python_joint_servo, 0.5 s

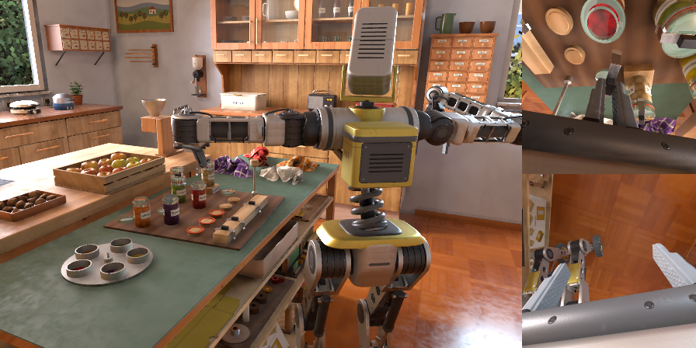R joints 10 86 9 128 -81 108 -140, 295 -360 228, 0 0 -100, 0 -100 0, 110. L joints 96 90 -95 87 107 -77 128, 408 494 169, 24 -28 -93, 74 68 -1, 11. Torso joints 405. Base. Camera -1090 438 555, 95 -11 -28, -11 -99 1
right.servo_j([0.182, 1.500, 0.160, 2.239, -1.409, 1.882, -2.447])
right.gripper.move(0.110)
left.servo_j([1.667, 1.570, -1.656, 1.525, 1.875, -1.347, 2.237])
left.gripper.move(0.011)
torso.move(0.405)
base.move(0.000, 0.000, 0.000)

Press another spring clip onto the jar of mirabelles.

right.servo_j([0.182, 1.498, 0.162, 2.239, -1.410, 1.884, -2.447])
left.servo_j([1.647, 1.409, -1.633, 1.267, 1.797, -1.271, 2.517])
left.gripper.move(0.000)
